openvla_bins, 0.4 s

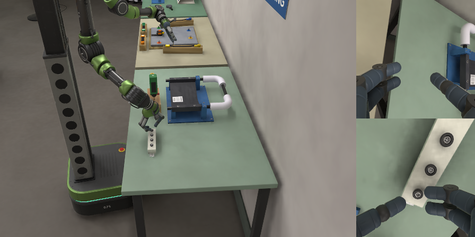R -133 51 1681, 2 81 58, -84 33 -43, 23, tips 0 -21 129, 12 19 130, -12 19 130. L -29 -550 2255, 49 86 13, 5 12 -99, 41, tips 0 30 145, 12 -29 146, -12 -29 146. Base. Camera 1049, -1 -82 -57

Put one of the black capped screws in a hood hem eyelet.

128 137 134 128 128 128 41 128 126 130 128 130 129 128 130 129 128 128 128 128 128 128 84 128 128 128 128 128 128 128 128 128 128 128 128
